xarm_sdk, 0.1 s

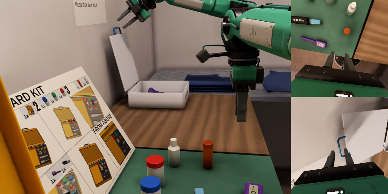R 903 -274 1193, 82 7 -57, -57 -4 -82, 31. L 378 289 982, 0 0 -100, 10 -99 0, 35. Base. Camera 376 978 1223, 32 -91 -28, -95 -31 -6
right.set_servo_cartesian([903.4, -273.6, 1192.9, -124.7, 0.2, -85.1])
right.set_gripper_position(239)
left.set_servo_cartesian([377.7, 289.0, 981.9, -179.9, 0.0, 5.8])
left.set_gripper_position(267)
base.move(0.0, 0.0, 0.0)

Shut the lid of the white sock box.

right.set_servo_cartesian([904.3, -274.0, 1191.8, -124.7, 0.2, -85.2])
left.set_servo_cartesian([377.3, 288.9, 982.2, -179.9, 0.0, 5.8])
base.move(0.0, -0.1, 0.0)
